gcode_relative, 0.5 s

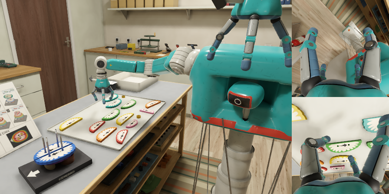R -35 -751 110, 0 0 -100, -64 77 0, 67, tips 0 -40 123, 96 0 108, 0 40 123, -94 0 111. L 418 -18 477, 0 0 -100, 0 -100 0, 126, tips 0 73 123, 73 0 123, 0 -73 123, -73 0 123. Base. Camera 895 -16 550, -84 -41 -35, -44 90 1

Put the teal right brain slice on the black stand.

T1 G91 G1 X-121.0 Y-26.8 Z-28.1 A-0.1 B-0.3 C-26.8 S67.5
